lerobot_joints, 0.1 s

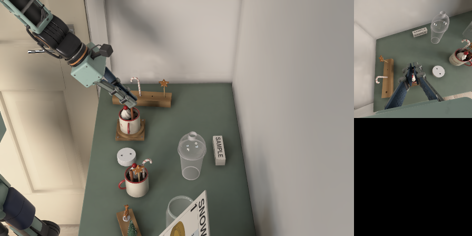R joints -72 18 -25 136 86 -19 -47, 419 267 999, 62 6 -78, 10 -99 0, 7. Torso joints 399. Camera 632 -671 1842, -6 72 -69, 100 9 1
{"j1.pos": -72.0, "j2.pos": 17.9, "j3.pos": -24.8, "j4.pos": 135.6, "j5.pos": 86.3, "j6.pos": -18.8, "j7.pos": -46.9, "grip.pos": 5, "t1.pos": 399.3}

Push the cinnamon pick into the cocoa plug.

{"j1.pos": -71.3, "j2.pos": 20.3, "j3.pos": -24.0, "j4.pos": 135.9, "j5.pos": 79.6, "j6.pos": -18.6, "j7.pos": -39.1, "grip.pos": 0, "t1.pos": 399.2}
